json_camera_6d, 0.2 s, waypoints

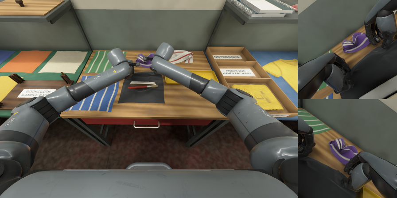R 39 -192 745, -9 57 82, 0 -82 57, 19, tips 17 29 123, 25 64 125, 6 65 124, -14 65 121. L -114 -162 734, 7 57 82, 0 82 -57, 26, tips 17 -25 124, 25 -68 125, 6 -68 124, -14 -68 121. Base. Head 0 55. Camera 1305, 0 -57 -82
{"right": {"position": [0.039, -0.192, 0.745], "rotation": [-0.996, -0.050, -0.077, -0.003, -0.820, 0.572], "gripper": 0.019, "thumb": [0.017, 0.029, 0.123], "index": [0.025, 0.064, 0.125], "middle": [0.006, 0.065, 0.124], "ring": [-0.014, 0.065, 0.121]}, "left": {"position": [-0.114, -0.162, 0.734], "rotation": [0.997, -0.040, -0.059, -0.001, 0.822, -0.569], "gripper": 0.026, "thumb": [0.017, -0.025, 0.124], "index": [0.025, -0.068, 0.125], "middle": [0.006, -0.068, 0.124], "ring": [-0.014, -0.068, 0.121]}, "base": [0.000, 0.000, 0.000], "head": [-0.001, 0.959]}

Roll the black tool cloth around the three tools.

{"right": {"position": [0.039, -0.192, 0.745], "rotation": [-0.996, -0.050, -0.077, -0.003, -0.820, 0.572], "gripper": 0.019, "thumb": [0.017, 0.028, 0.124], "index": [0.025, 0.065, 0.125], "middle": [0.006, 0.064, 0.125], "ring": [-0.015, 0.065, 0.121]}, "left": {"position": [-0.113, -0.163, 0.736], "rotation": [0.997, -0.039, -0.060, -0.002, 0.822, -0.569], "gripper": 0.033, "thumb": [0.017, -0.020, 0.123], "index": [0.025, -0.071, 0.125], "middle": [0.006, -0.071, 0.124], "ring": [-0.014, -0.071, 0.121]}, "base": [0.000, 0.000, 0.000], "head": [-0.001, 0.959]}
